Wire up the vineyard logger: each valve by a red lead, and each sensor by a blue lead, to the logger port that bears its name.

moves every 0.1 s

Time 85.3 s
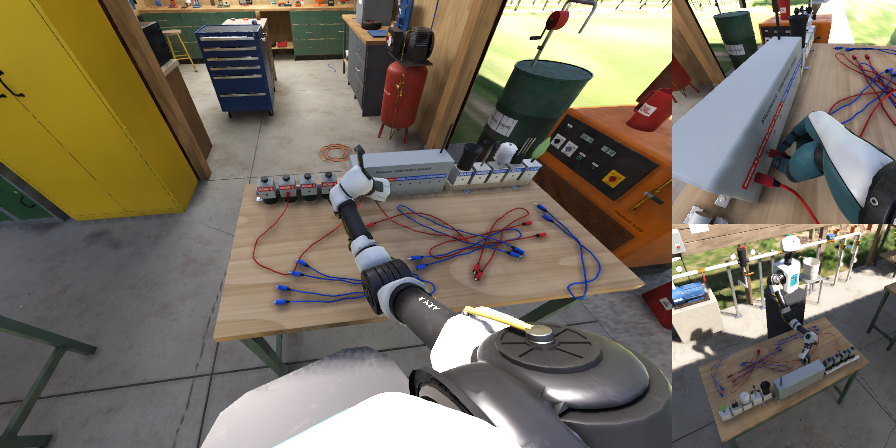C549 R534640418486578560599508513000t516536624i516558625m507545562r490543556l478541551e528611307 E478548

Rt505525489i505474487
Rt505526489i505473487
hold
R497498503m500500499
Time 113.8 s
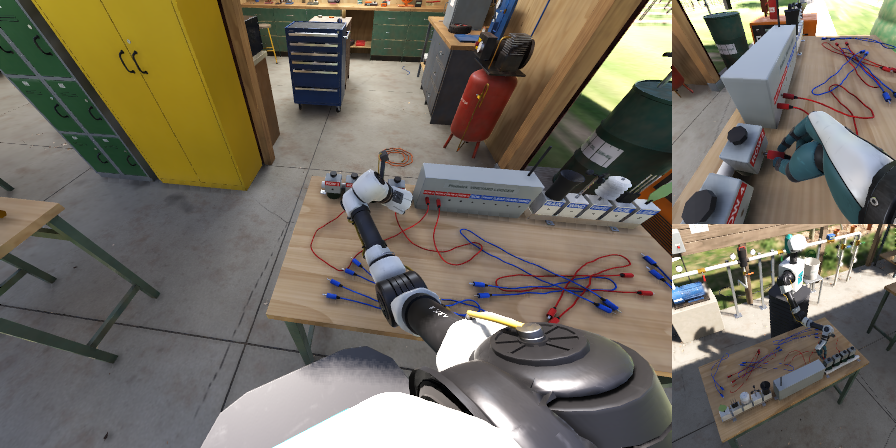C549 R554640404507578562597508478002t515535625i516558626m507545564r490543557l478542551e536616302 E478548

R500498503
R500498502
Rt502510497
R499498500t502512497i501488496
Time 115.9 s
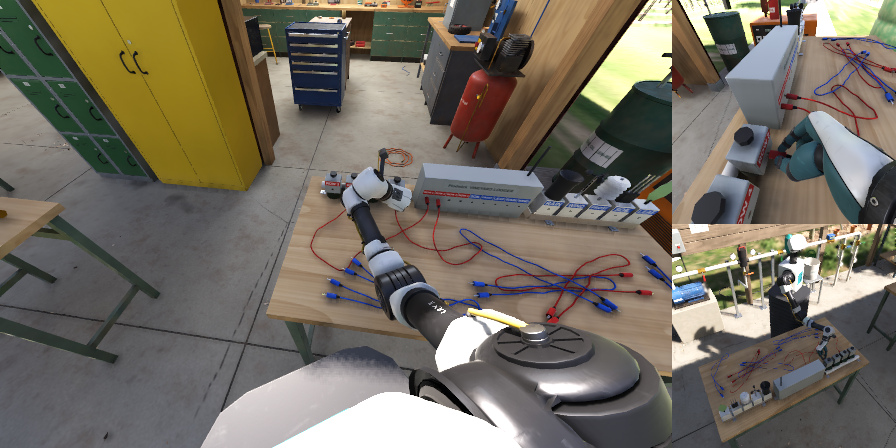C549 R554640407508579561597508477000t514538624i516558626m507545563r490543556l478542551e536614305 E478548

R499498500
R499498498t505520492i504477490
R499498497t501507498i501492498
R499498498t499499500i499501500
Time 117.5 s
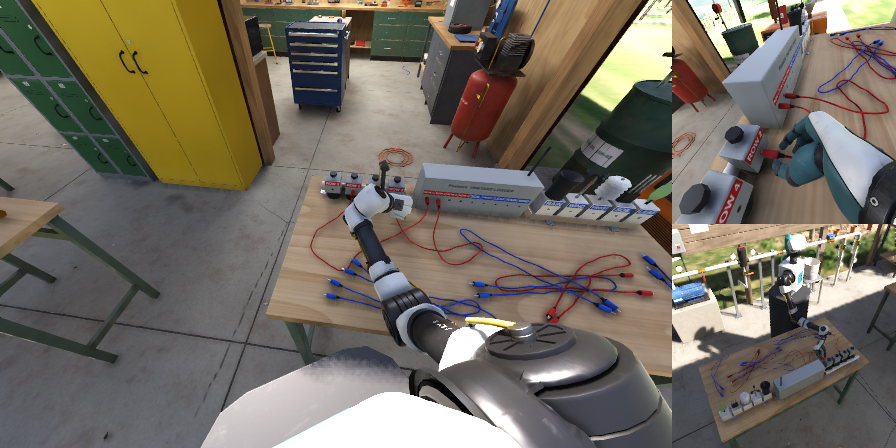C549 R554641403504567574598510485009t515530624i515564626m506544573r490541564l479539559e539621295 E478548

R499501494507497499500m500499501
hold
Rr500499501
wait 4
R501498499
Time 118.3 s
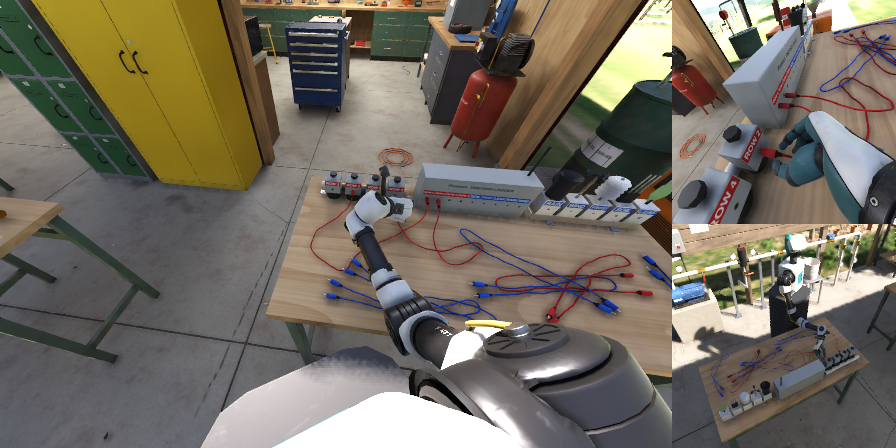C549 R554641402503564577599510488009t515530624i515564626m506543574r490540566l479539559e541623291 E478548

hold
hold
hold
R499499499
Rt500504500i500495500
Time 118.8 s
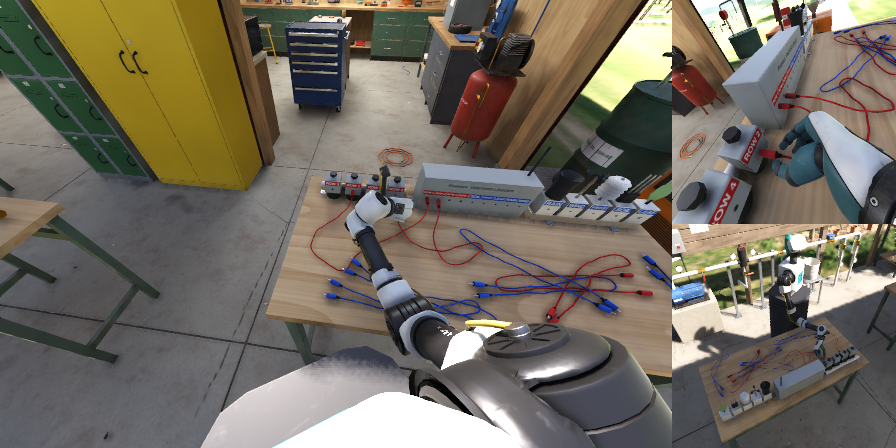C549 R554641402503564577599510488009t515530624i515564626m506543574r490540566l479539559e541623291 E478548

R499499499
R499499499i500494500
Rt501503501i501494500
Rt501503501i501494500
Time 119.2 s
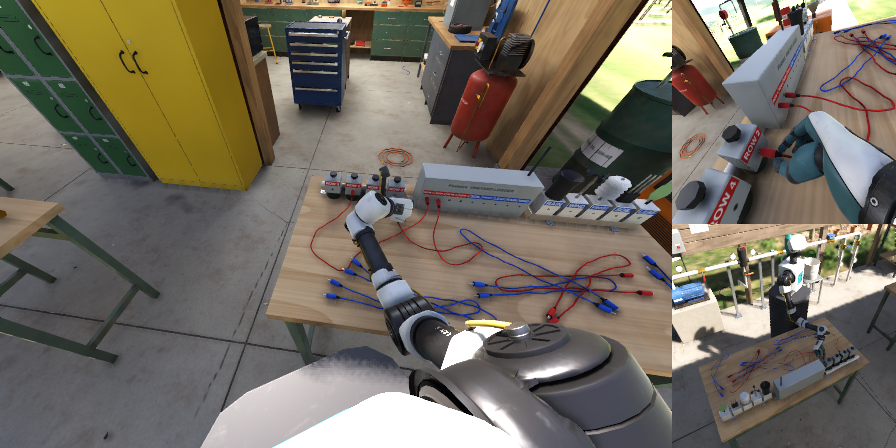C549 R554641402503564577599510488002t515534624i516558626m506543574r490540566l479539559e541623291 E478548

Rt500504500i501494500
Rt500506500i500499500
Rt500504498i501495498
Rt501508497i502490496m500500499r500501498l500500499
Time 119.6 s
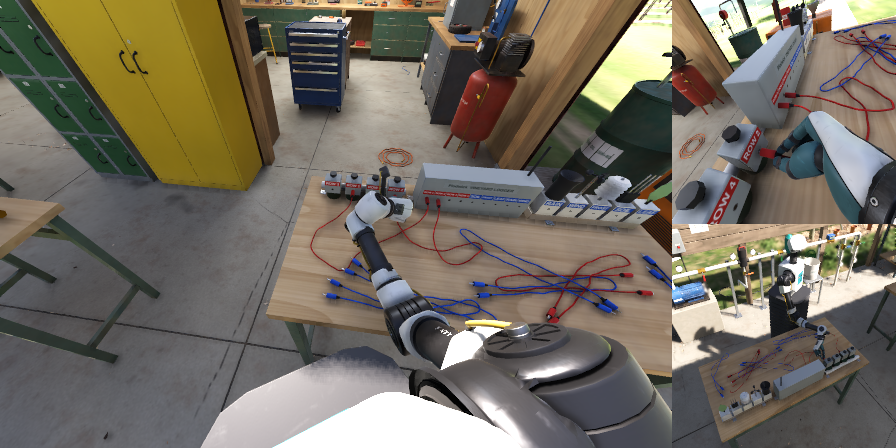C549 R554641402503564577599510488000t515536625i516554626m506543574r490540566l479539559e541623291 E478548

Rt501516495i502485495m500500497r500500497l500500497
Rt500513497i501491497r500500497
R499497500t500512498i501493498m500500497r500500497
R498496502t501512497i501492498m500500497r500500497l501501498
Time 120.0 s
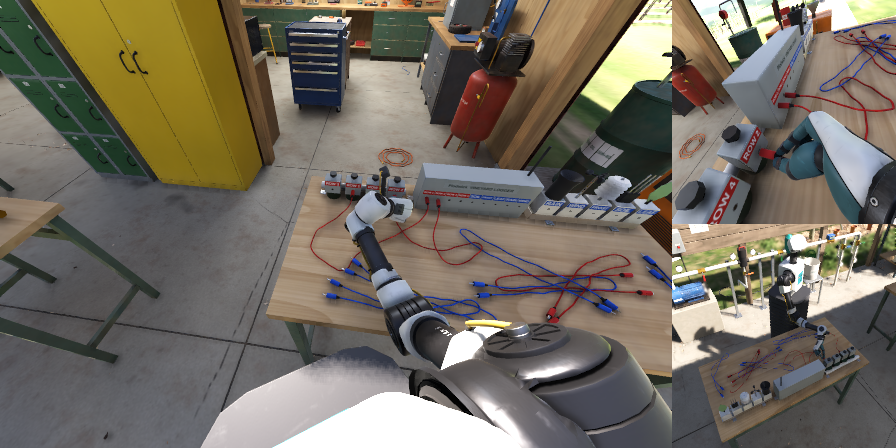C549 R554641402503564577599510488000t515535626i517552626m506543571r490540563l479539556e541623291 E478548

R498496504m500500497r500500497l501501498
R499497507t502512496i502490496m500500497l500501498
R499497509t502513496i502487496m500500497r500501498l500500498
R499496511t502513496i502486495m500500497r500501498l500500498
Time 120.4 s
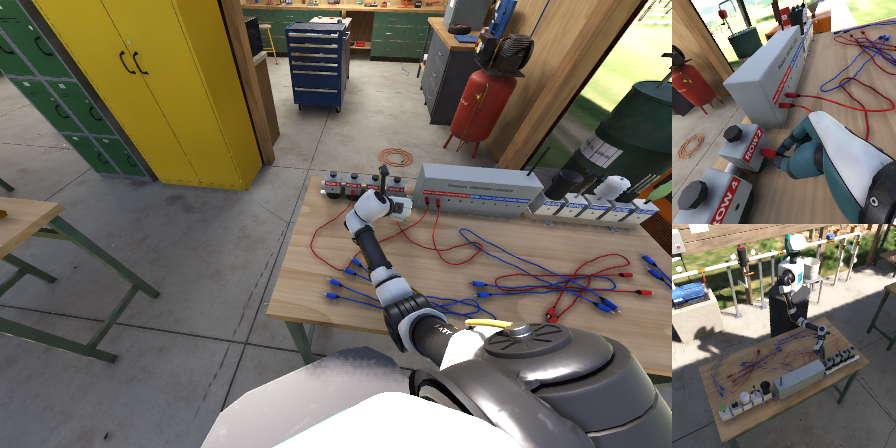C549 R554641404504564577599509487000t514537625i516555626m506543567r490540560l479540554e540623293 E478548

R498496513t503514495i503484494m500500497r500501498l500501498
R499497512t502515495i503482494m500501498r500501498l500501498
R498497512t502510497i502488496l500501499
Rm500501501r499501500l500500501
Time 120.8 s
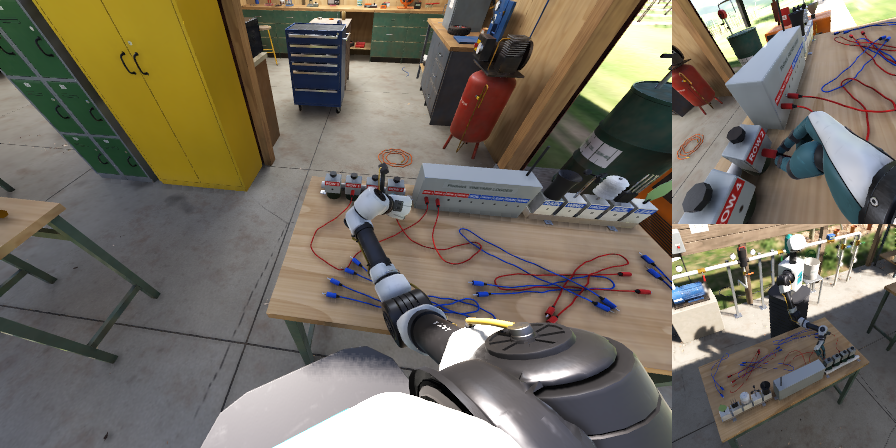C548 R554641406504564576599509487000t513538625i516555627m506544564r490541557l478541552e540622296 E478548

Rm500500502r499500502
Rm500500503l501499502
hold
R498498507
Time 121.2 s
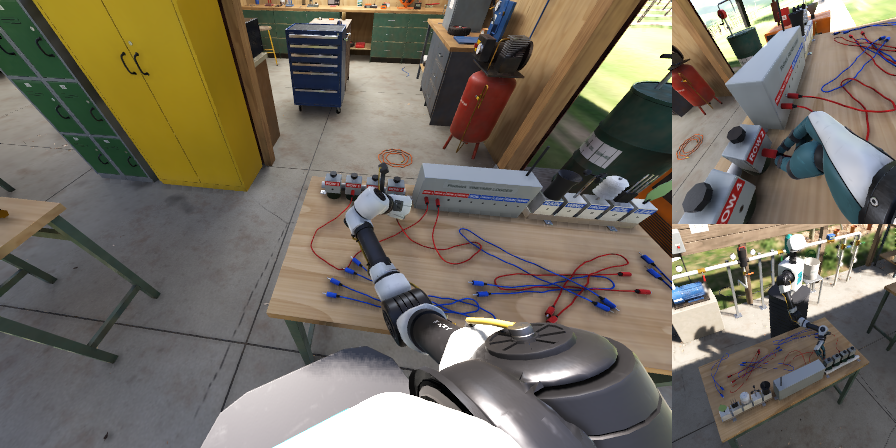C548 R554641406504565576599509486000t513538625i516556627m506544567r490541559l479541554e540621297 E478548

R498498499
R498499496t503508498i502489497m500500501r500500501l500500501
Rt502501499i501497499m500499503r500500502l501499502
R498498497t501494500i499505499m500500505l500499504
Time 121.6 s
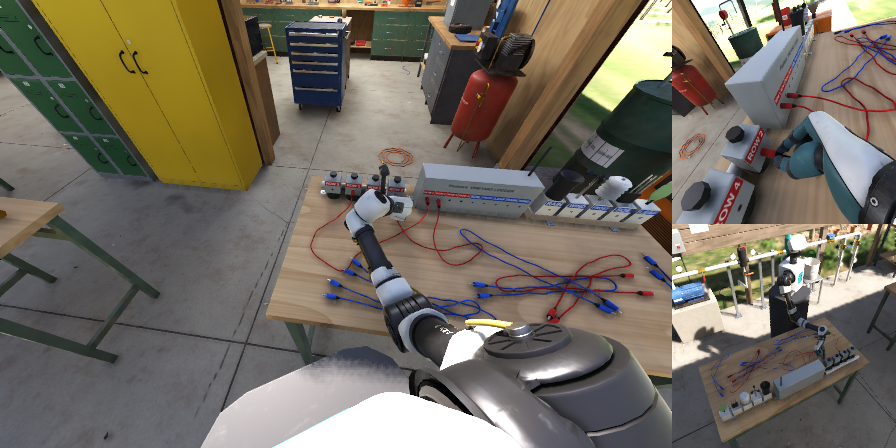C549 R554641403504564577599509487000t515537625i516555627m506544569r490541561l479540555e540623292 E478548

Rt500492499i498512500m500500506r500500502l500500503
R498498499t500492500i498512499m500500504r500500502l500500503
Rt500496500i499506499r500500502
Ri500500499r500500502
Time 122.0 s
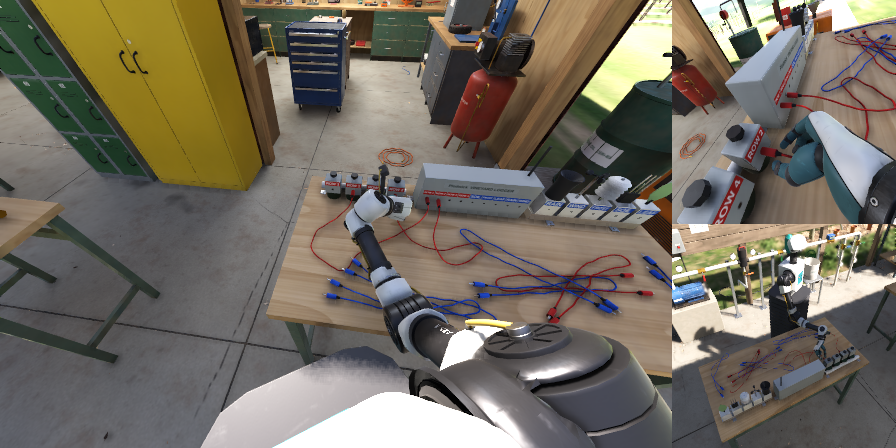C549 R553641403503564577599510488010t515529624i515565625m507544574r490541564l478540559e540623292 E478548

Rr500500502
R500494495i500499500l501499501
R499487489
R499477485r500499501
R498468487
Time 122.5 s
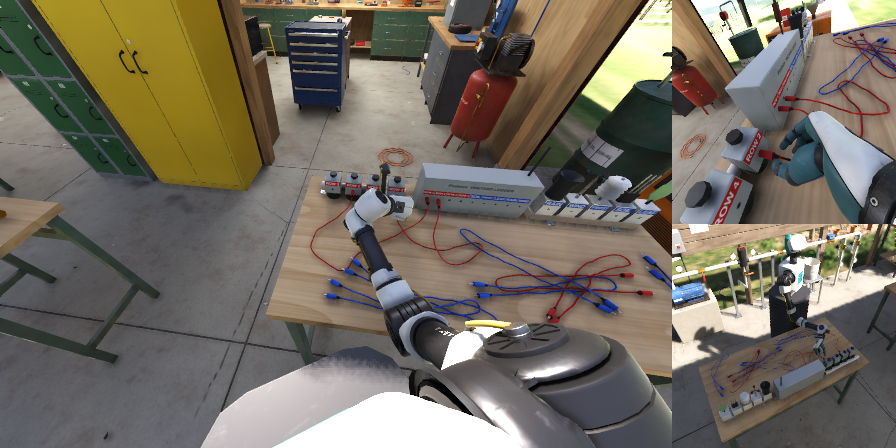C549 R553637400503564577599510488009t515529624i515564625m507544574r490541565l479539560e541624290 E478548

R499470492
R499481497
hold
hold
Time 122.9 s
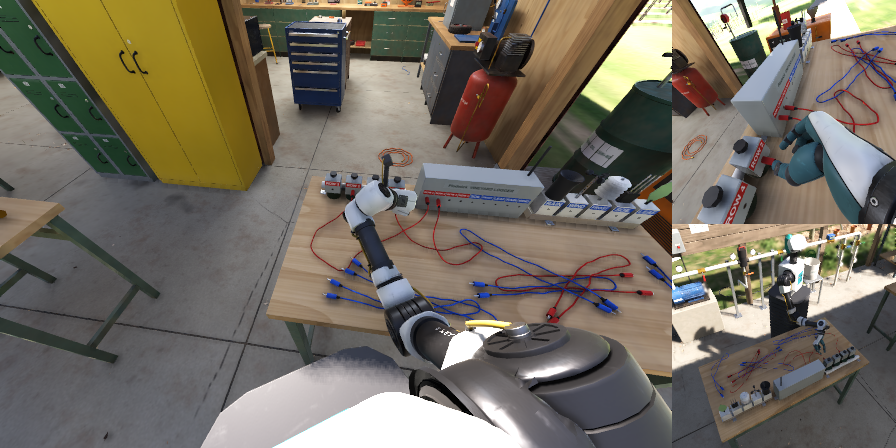C549 R553630399503564577599510488009t515529624i515564625m507544574r490540566l479539560e541623291 E478548

hold
B500500499
B501496490
B502489473
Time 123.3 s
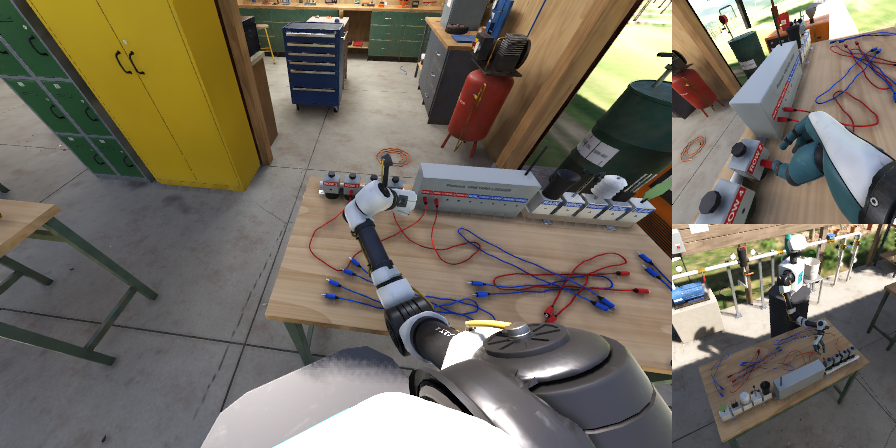C549 R554629399504564577599509488009t515529624i515564625m507544574r490540566l479539560e541623292 E478548

R501499499 B503482454
B504478441
B504475436
B504477440
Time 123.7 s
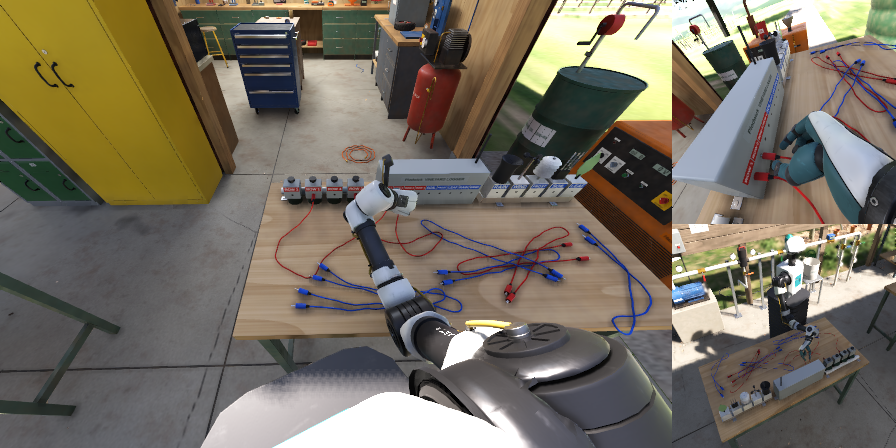C549 R554630399503564577599510488009t515529624i515564625m507544574r490540566l479539560e539623291 E478548

B503481451
B502488468
hold
hold
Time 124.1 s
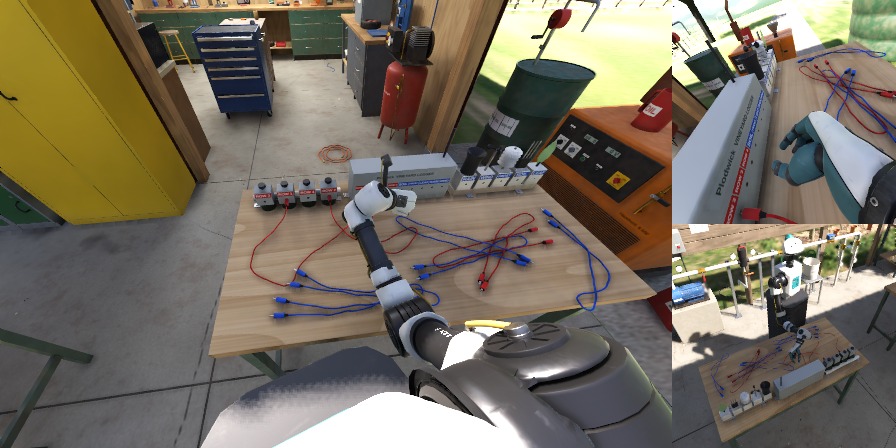C549 R552630398503564577599510488009t515529624i515564625m507544574r490540566l479539560e540624290 E478548

hold
hold
hold
hold
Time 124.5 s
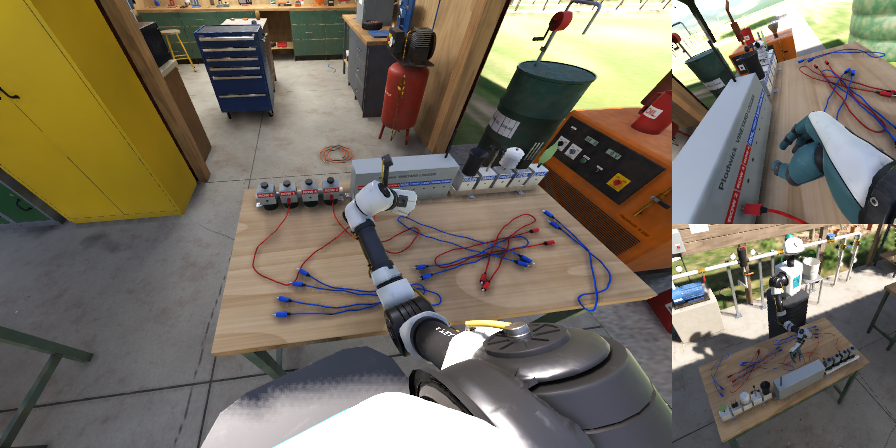C549 R553630399503564577599510488009t515529624i515564625m507544574r490540566l479539560e541624291 E478548

hold
hold
hold
R498498495497494500500
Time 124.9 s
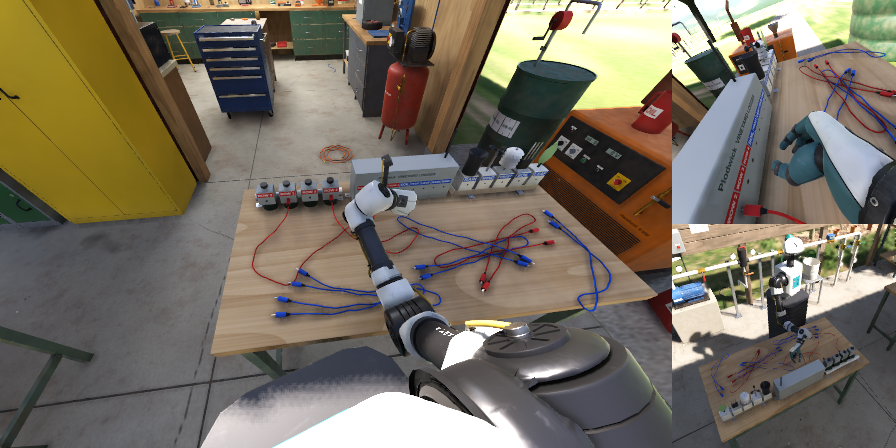C549 R553630399503564577599510488009t515529624i515564625m507544574r490540566l479539560e541624291 E478548

R497499492494487500500
R497499490490480500500
R496499491488475499500
R496498493486471497500
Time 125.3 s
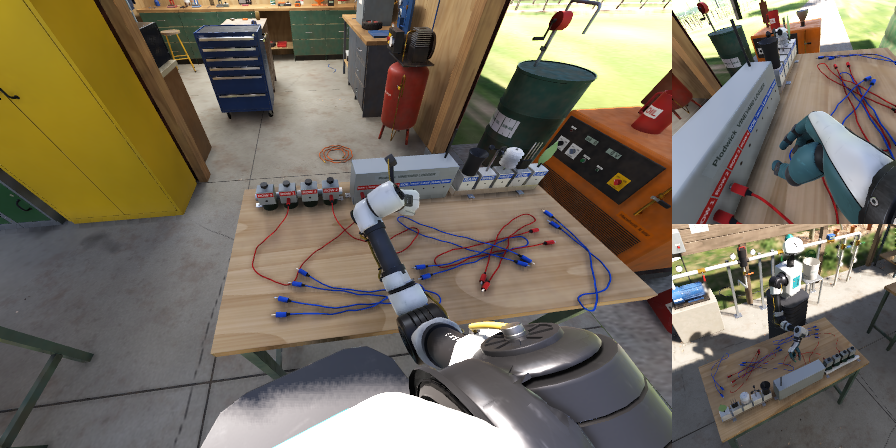C549 R551630395484573566599509514009t515529624i515564625m507544574r490540566l479539560e548625288 E478548

R495499494485469496500
R494499496485469495500
R494499498486469493500
R494498500487468492500
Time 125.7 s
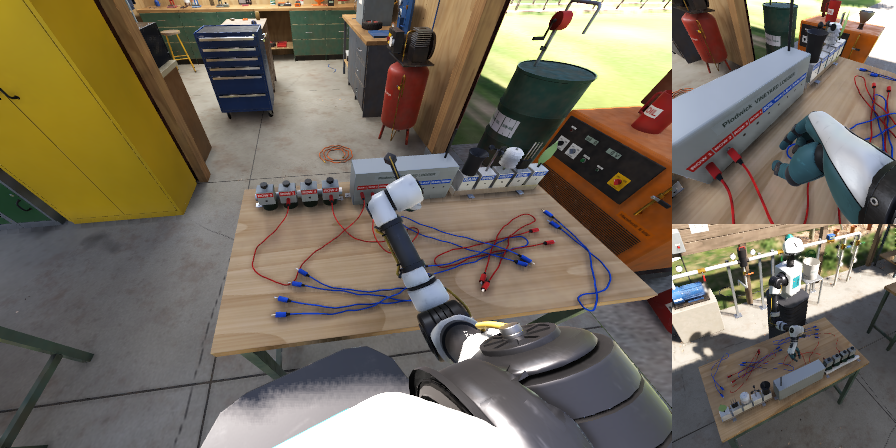C549 R549631393468586540586508551009t515529624i515564625m507544574r490540566l479539560e558623289 E478548

R494498501488468490500
R493498501489469489500
R493499501490469488500
R493499502491470488500
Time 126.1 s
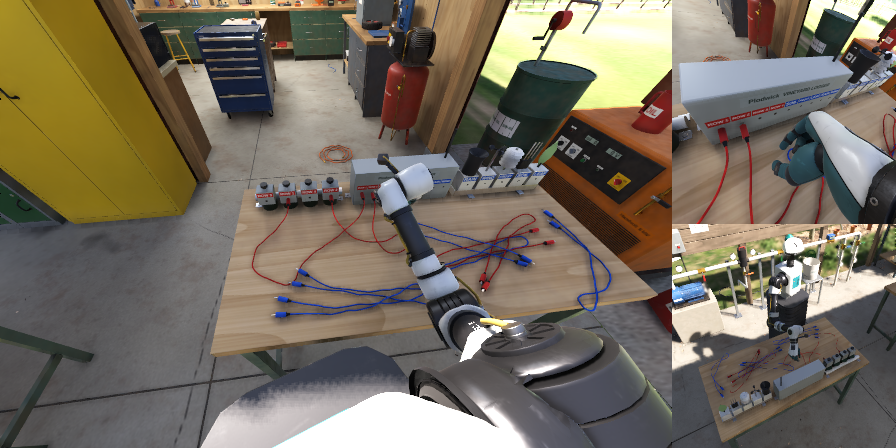C549 R546632393470594514559507580009t515529624i515564625m507544574r490540566l479539560e563619293 E478548

R493499502492469487500
R492499502494470486500
R492499502496469485500
R492499502497470485500
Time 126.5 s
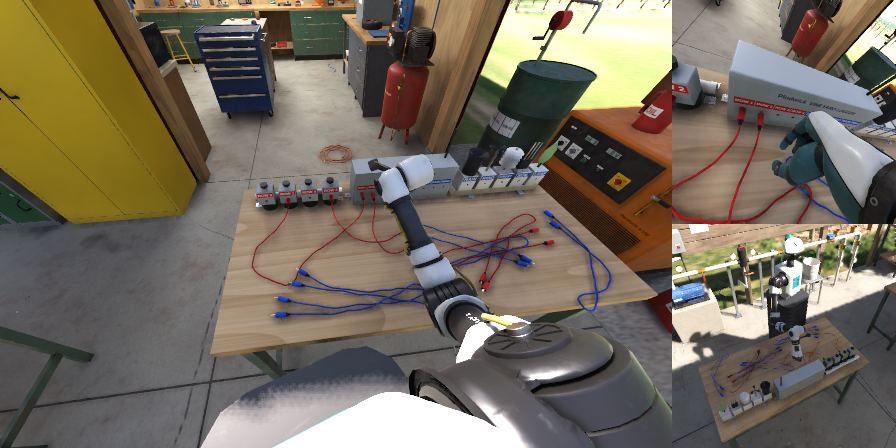C549 R544632393486599498524506597009t515529624i515564625m507544574r490540566l479539560e561616298 E478548

R492499502498470485500
R492500501500470484500
R492500501502469484500
R492500500503469484500
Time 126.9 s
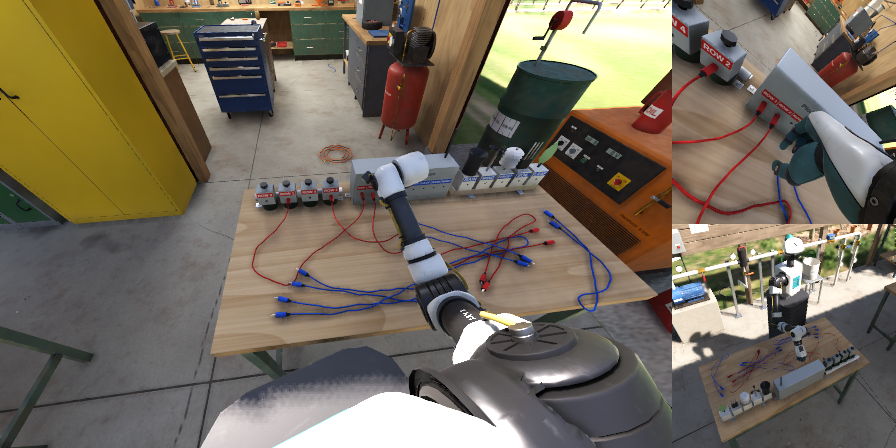C549 R543633394508600497486505599009t515529624i515564625m507544574r490540566l479539560e557616300 E478548

R492499500504469485500
R493500500506469486500
R494500500508469487500
R494501500509468487500
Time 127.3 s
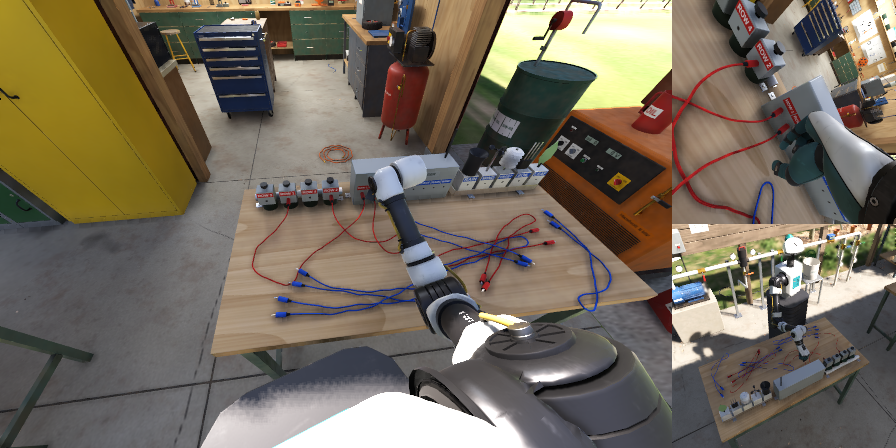C549 R541634395525596512448503585009t515529624i515564625m507544574r490540566l479539560e557617299 E478548

R494500500510469488500
R494501500511468489500
R496501500512469490500
R496501501514468491500
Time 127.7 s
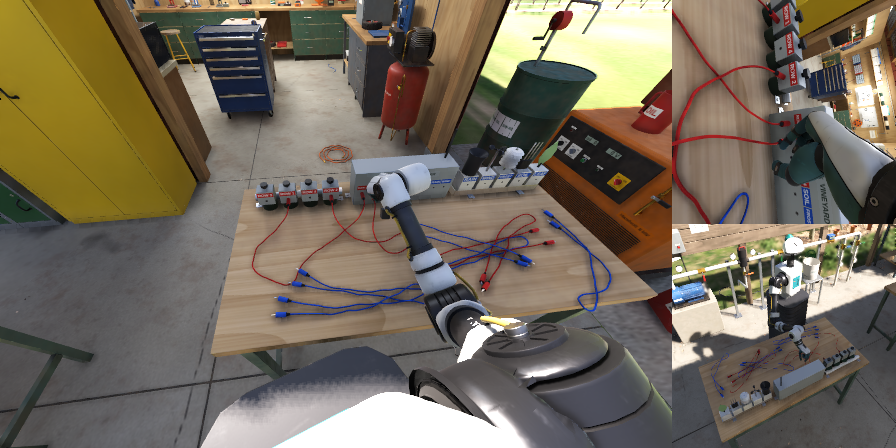C549 R539634397528588537418502557009t515529624i515564625m507544574r490540566l479539560e562618296 E478548

R497502501514469493500
R497503502514469495500
R498504503514470496500
R499504505514472498500
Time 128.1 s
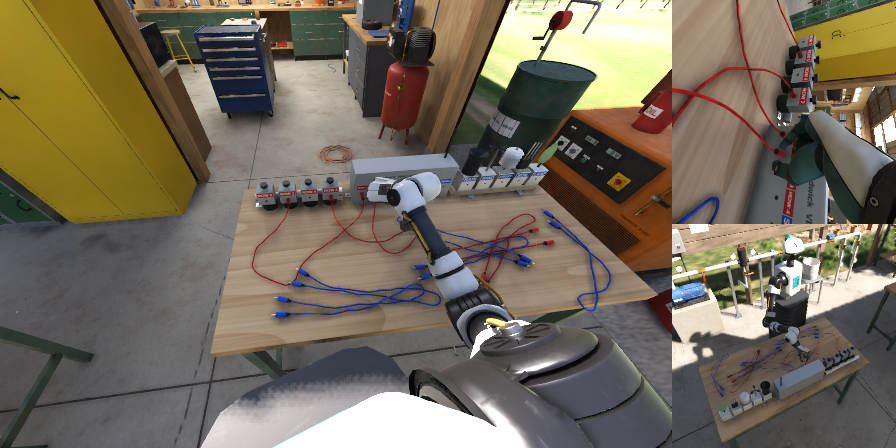C549 R537636399514577562402501520009t515529624i515564625m507544574r490540566l479539560e572616293 E478548

R499506505514473499500
R499506506512476500500
R499507506510479500500
R498507509507486501500
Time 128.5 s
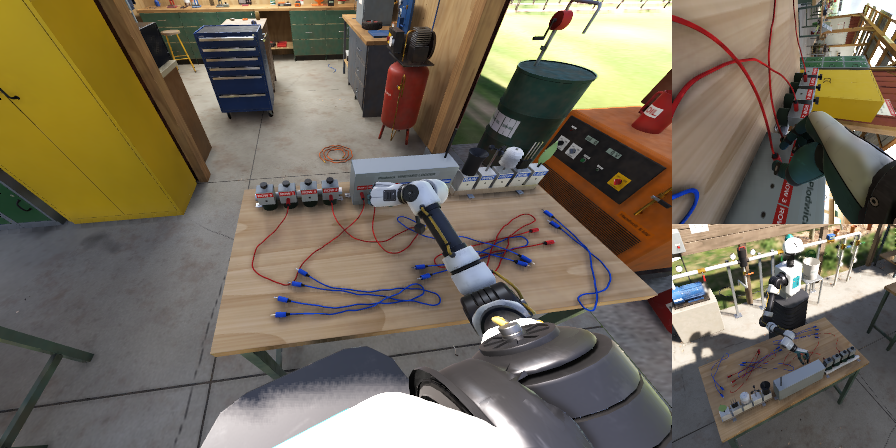C549 R536638402493567574400500490009t515529624i515564625m507544574r490540566l479539560e579612293 E478548

R497509510
R496507508501498500500
R497503503500499500500
hold
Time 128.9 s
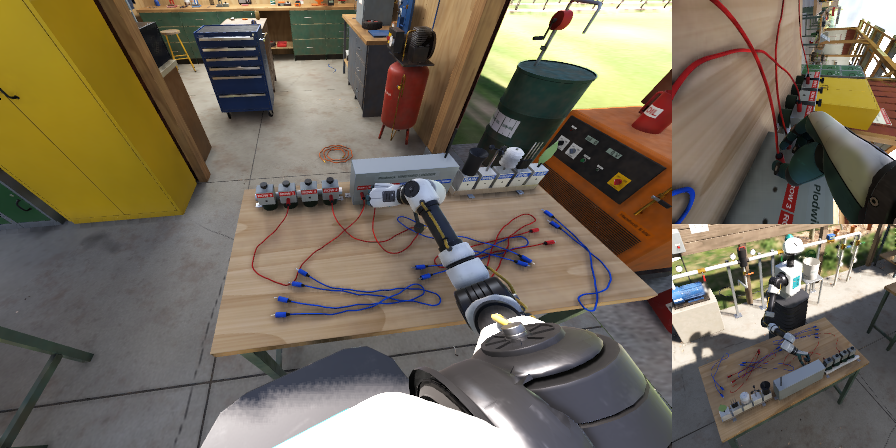C549 R535641405490566575401500487009t515529624i515564625m507544574r490540566l479539560e576611296 E478548

hold
hold
R500499498
R499500499t500505500i500495500
R499500499
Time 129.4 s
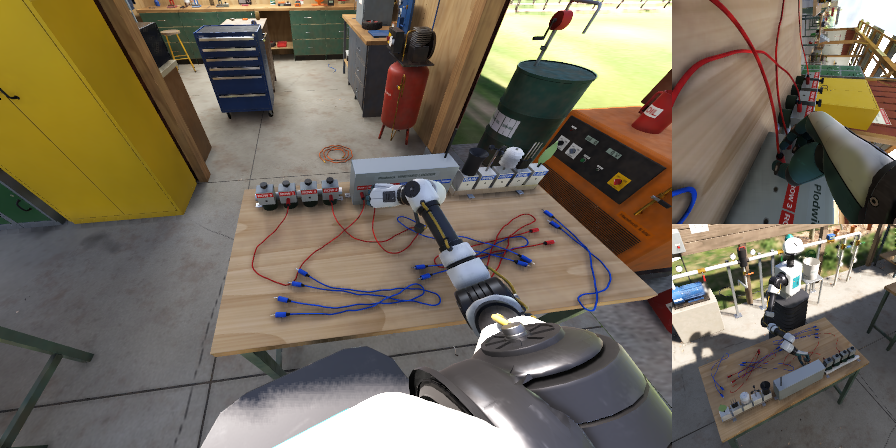C549 R536641405490566575401500487008t515530624i515563626m507544574r490540566l479539560e576611296 E478548

Rt500505500i501494500
Rt500505500i501494500
Rt500505500i501495500
Rt500505500i501494500
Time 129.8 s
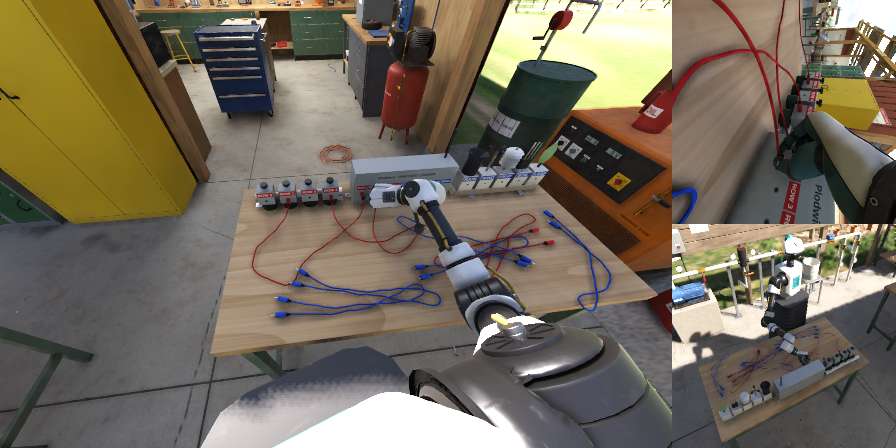C549 R535641405490566575401500487000t515537625i516557626m506544574r490540566l479539560e576611296 E478548

Rt500502500i500498500
Rt501505498i501494497
Rt501510496i502489495m500500497r500500497l500500498
Rt501515495i502484494l501500497
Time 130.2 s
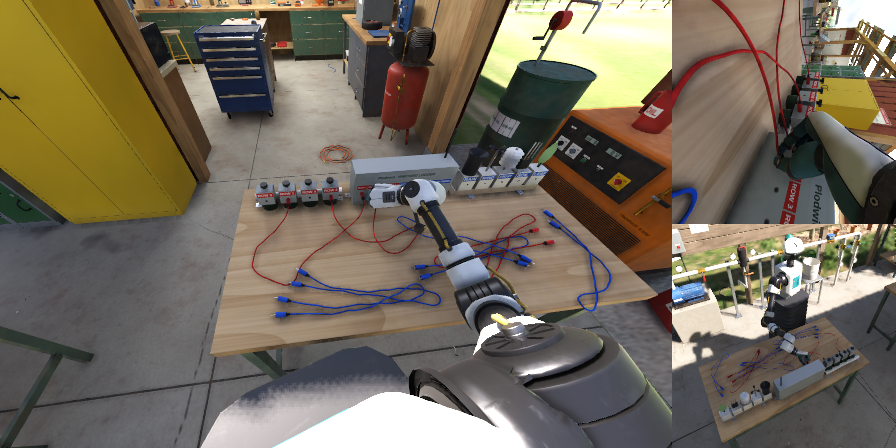C549 R535641405490566575401500487000t515538624i517555625m506544573r490540565l479539559e576611296 E478548

Rm500500497r500500497
R500496499m500500497r500500497l501501497
R501495501m500500497
R500495504m500500497r500500497l500500498
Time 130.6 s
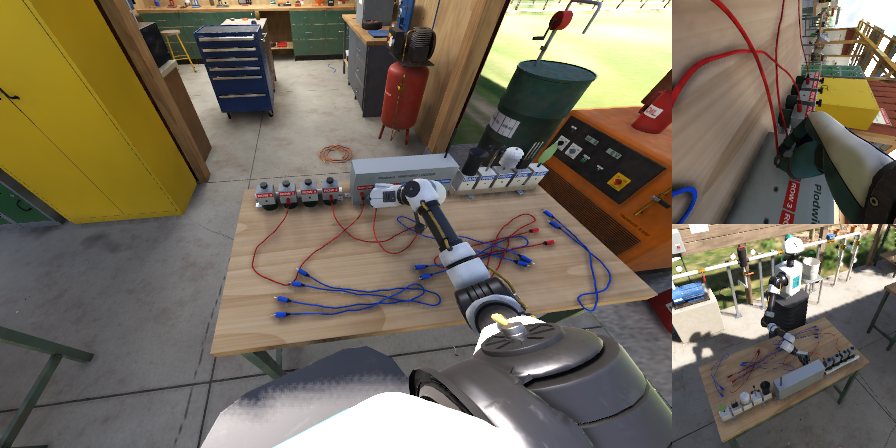C549 R536641405490566575401500486000t515538625i516554626m507544569r490540561l479539556e576611296 E478548

R500496507m500500497r500501497l500500498
R499497510
R499497512m500500497r500501497l500501498
R498497513
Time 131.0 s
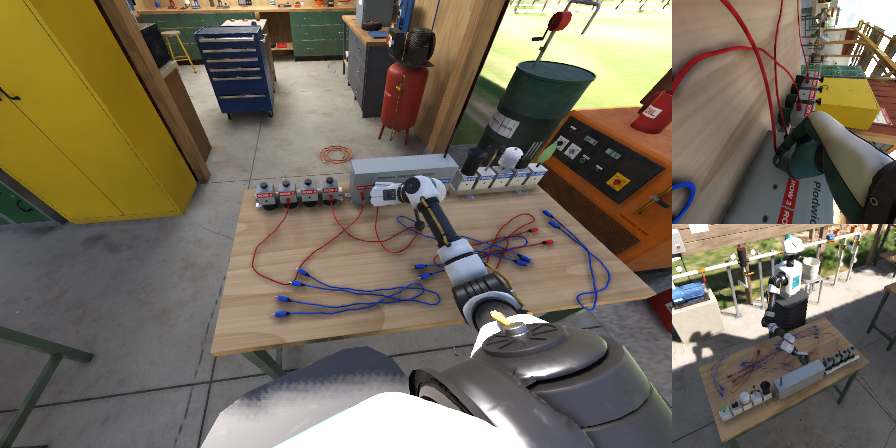C549 R536641407489566574401500486000t517537625i516553625m507544566r490541558l479540553e575610299 E478548

R498497515
R498497515m500501498r500501499l500501499
hold
hold
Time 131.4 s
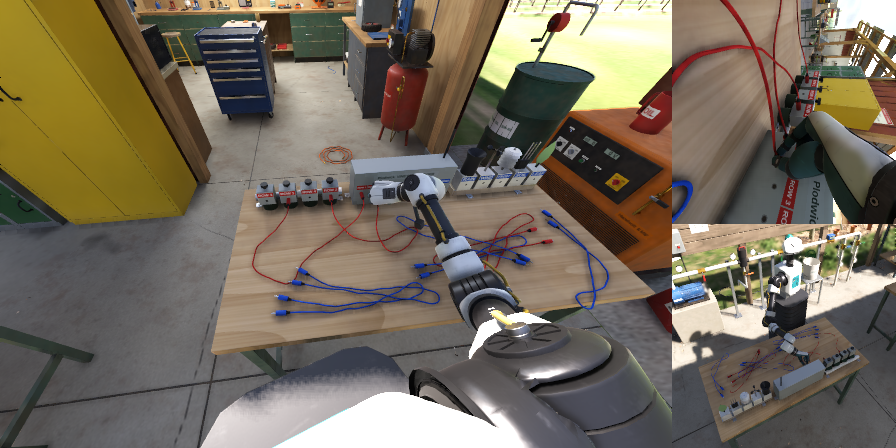C548 R536640409489567574401500486000t518536625i517552625m507545563r490542557l478541552e573610302 E478548

Rr499501499l500501499
hold
R499498509
R500498501
R501498497t499515495i502490496r500500501l500500501
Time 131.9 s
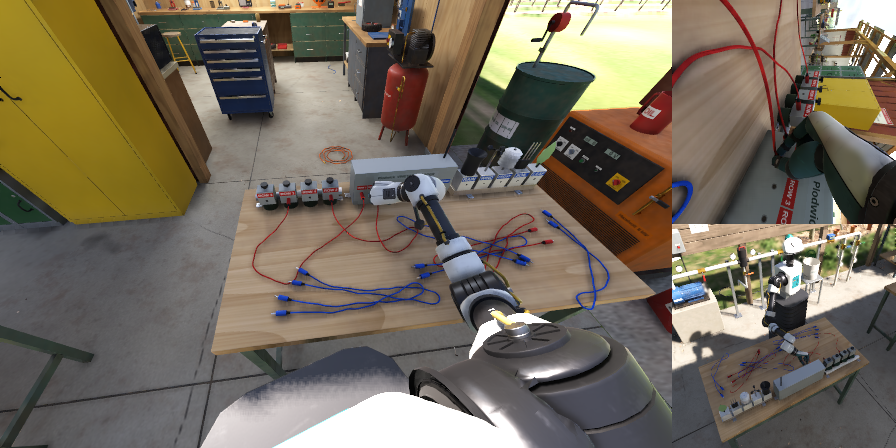C549 R536640408489566574401500486000t517536625i517552625m507545563r490543556l478542551e574610300 E478548

R500498497t499506497i501499498m500499504r500500503l500500502
Rt499497499i499508500m500497507r500498508l501497505
Rt499493499i499510500m500499506r500499506l501497507
Rt498492500i498510500
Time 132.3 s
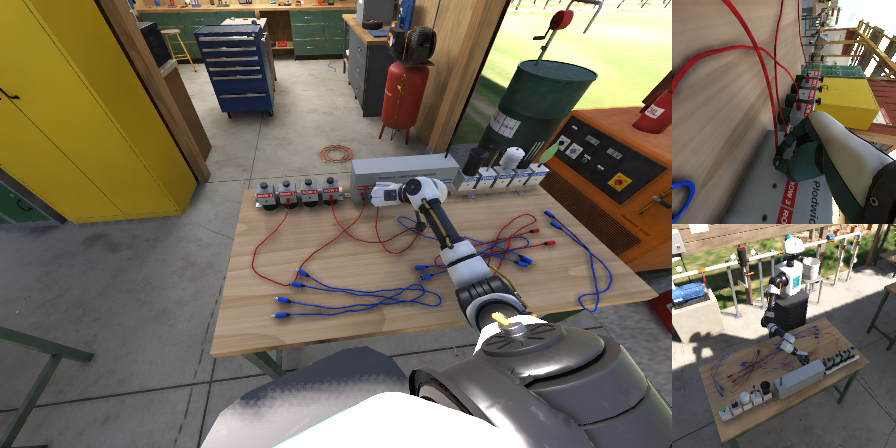C549 R536640406490566575401500486001t516534624i516558625m507543569r490541562l478539556e576610297 E478548

Rt499495500i499508500m500500502r500500502l501500504
Ri499502500m500500502r500500502
Rm500500502
R498499498m500500502r500500501
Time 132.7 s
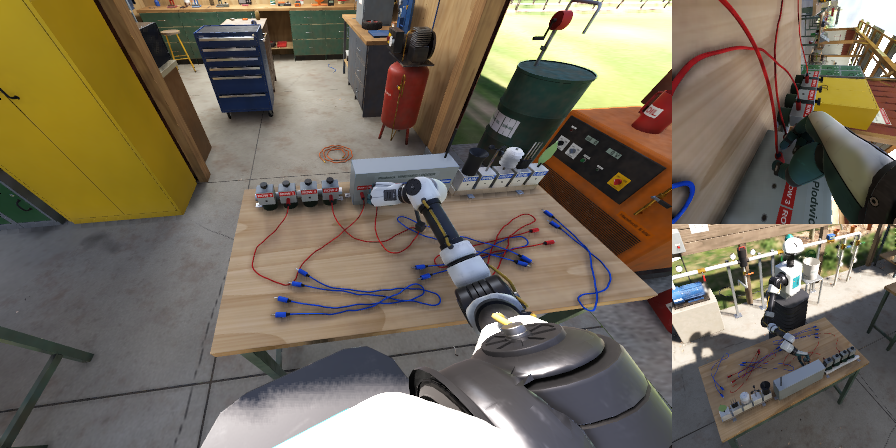C549 R536640406490566575401500487009t515529624i515565625m507543572r490541565l479539560e576610297 E478548

R497500497m499500502r500499501
R497500497i500499500m499500502
hold
Rm500501501
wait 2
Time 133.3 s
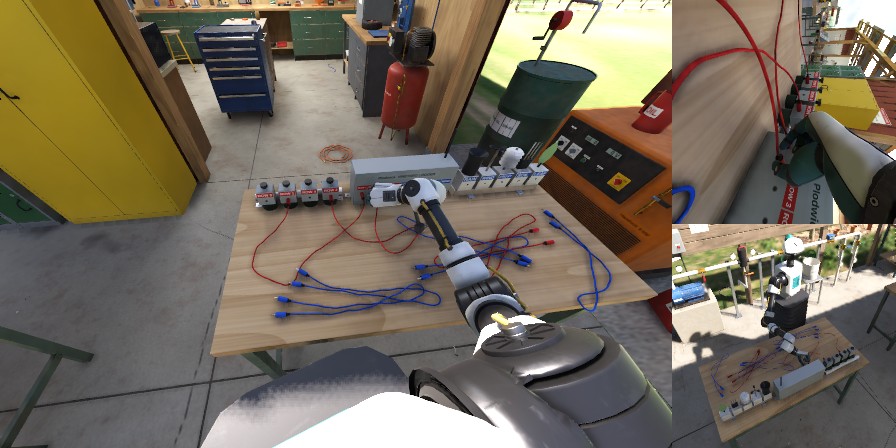C549 R536641406490566575401500487009t515529624i515564625m506544574r490540566l479539560e576611296 E478548

R500499499
R501500500t500504500i500496500
hold
Ri500496500
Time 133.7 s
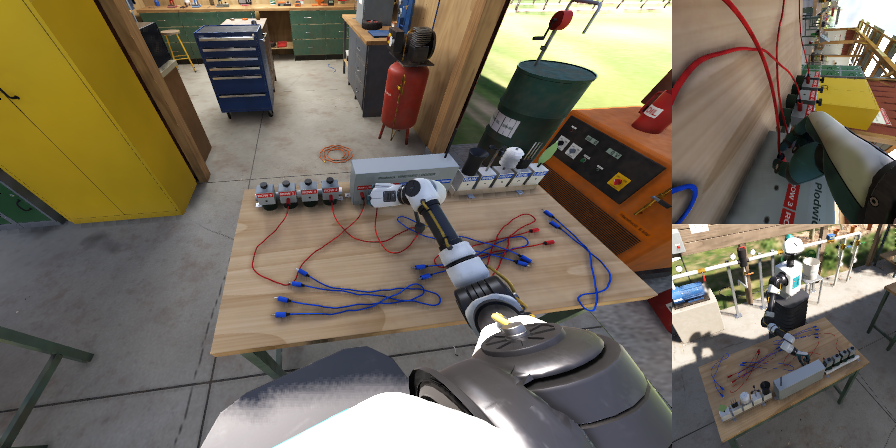C549 R536641406490566575401500486005t515533624i515561625m506544574r490540566l479539560e576611297 E478548

Rt500503500i501495500
Rt500503500
Rt500503500i501495500
Rt500503500i500495500
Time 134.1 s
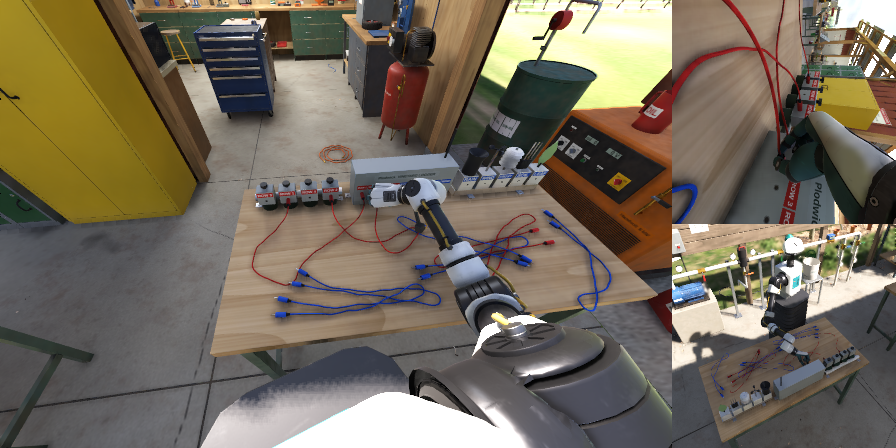C549 R536641406490566575401500487000t515536624i516556626m506544574r490540566l479539560e576611297 E478548

Rt500503500i500495500
Rt500501500i500498499
Rt500505498i501494497m500500499r500500499l500500499
Rt501510496i502490495m500500497r500500497l500500497
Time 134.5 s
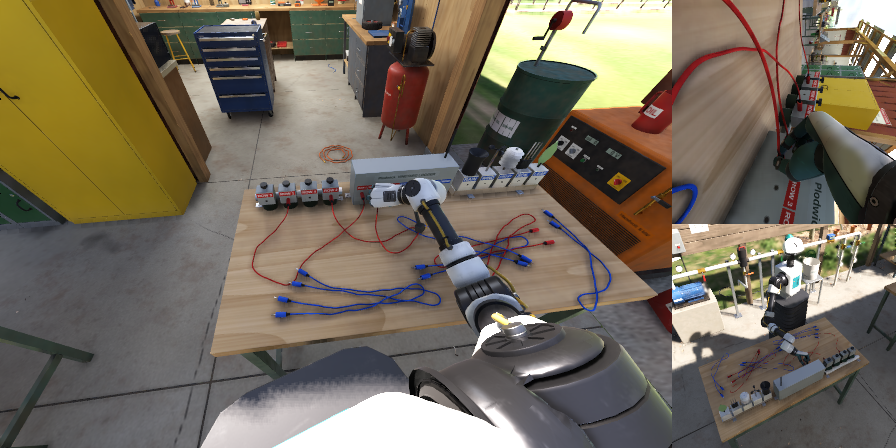C549 R536641406490566575401500487000t515536624i516554625m506544574r490540565l479539559e576611297 E478548

Rt501513496i502486495
Rm500500497r500500497l501500497
R498497499m500500497r500500497l501501497
R497496501m500500497
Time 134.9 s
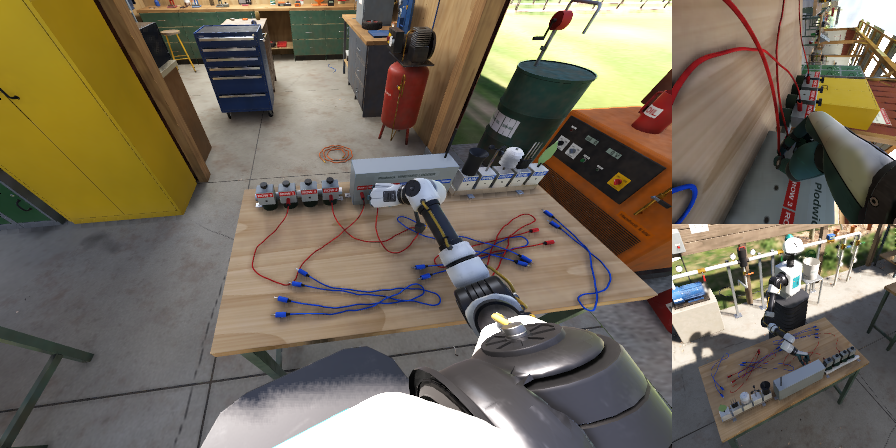C549 R536641406490566575401500487000t515537624i516553625m506544570r490540561l479540555e576611297 E478548

R497496504t501513496m500500497r500501497l500500498
R498497507m500500497r500501497l500500498
R499497509
R498497511m500500497r500501498l500501498
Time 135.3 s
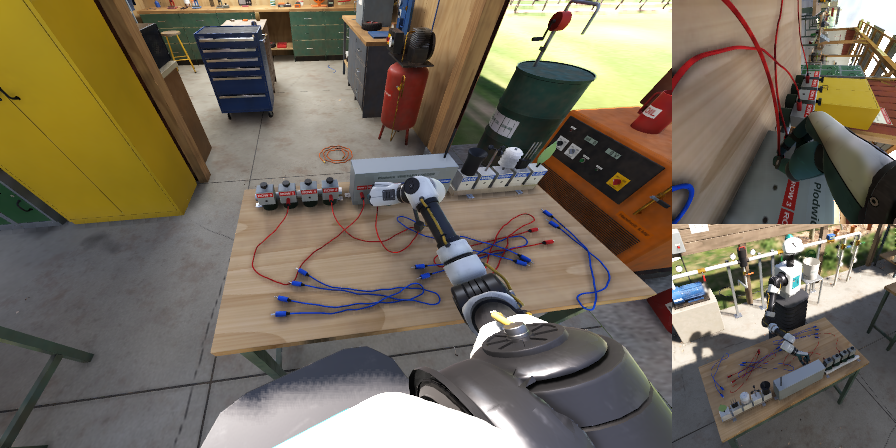C549 R536641408490566574401500486000t516536624i516553625m506544566r490541558l479540553e574611299 E478548

R498497514
R498498516m500500497r500501498l500501498
R499497518
R499497517
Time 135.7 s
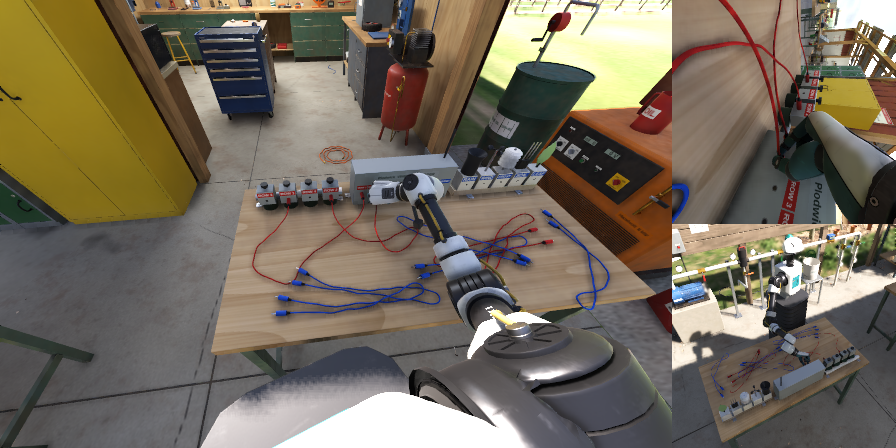C548 R535641410489567573401499486000t517536624i516553625m506544563r490542556l478541551e573610302 E478548

R500496517
R501497517
hold
hold
R500498507
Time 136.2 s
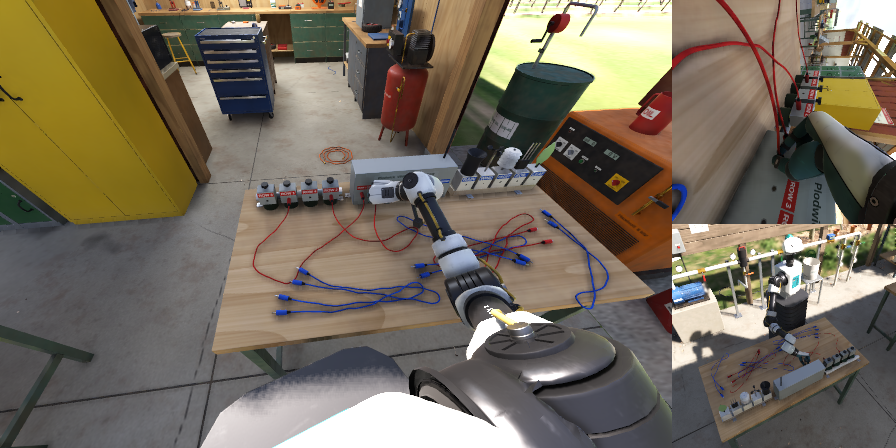C548 R535641411489567573401499486000t518537624i516553625m506544563r490542556l478541551e572610304 E478548

R499499498m500501500r500501500
R499499496t498508497i501493497m500500502r500500501l500500501
Rt499500499i500503499m500500504r500499506l501498505
Rt499494500i499509500m500499509r500497506
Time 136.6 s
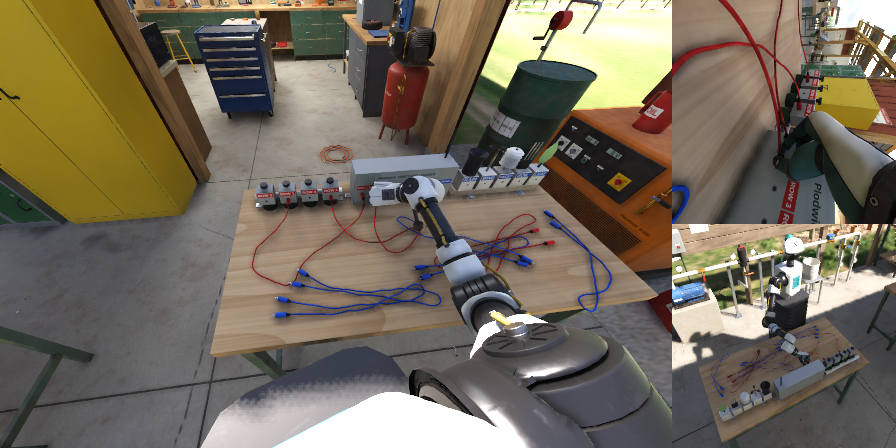C549 R535641407490566575401500487000t516536624i516555625m506544565r490542558l478541553e574611298 E478548

Rt499493500i499510500m500499505r500499507l501498507
Rt498493501i498510501m500500502
Rt499497500i499504500m500500502r500501503l500500503
Rm500499503r500500502
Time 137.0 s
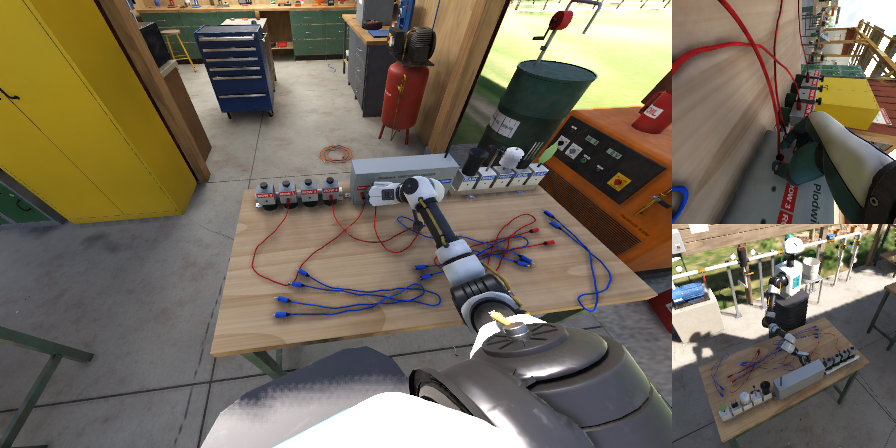C549 R535641407490566575401500487010t515529624i515565625m506544571r490541565l479539559e574611298 E478548

R499497497i500499500m500499503
R501489490m500500502
R502481484
R502482485
